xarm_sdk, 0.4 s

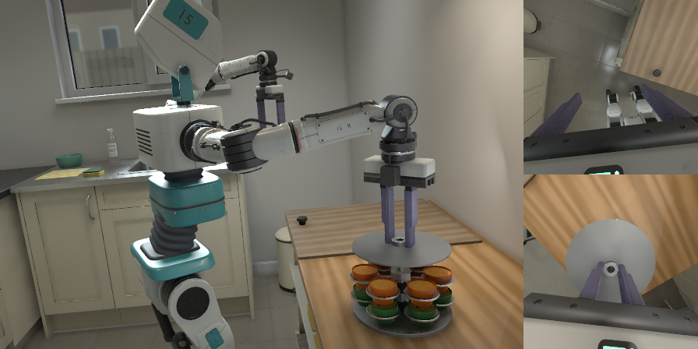R 261 -698 1024, 0 0 -100, 33 -94 0, 32. L 428 103 1166, 0 0 -100, 0 -100 0, 128. Base. Camera -367 -1338 1373, 44 87 -22, 88 -47 -8
right.set_servo_cartesian([261.0, -698.1, 1024.3, 180.0, -0.2, 19.5])
right.set_gripper_position(210)
left.set_servo_cartesian([428.1, 103.4, 1165.8, -180.0, -0.1, 0.0])
left.set_gripper_position(850)
base.move(0.0, 0.0, 0.0)

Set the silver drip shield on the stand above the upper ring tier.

right.set_servo_cartesian([262.4, -697.5, 995.2, 180.0, -0.2, 19.4])
right.set_gripper_position(157)
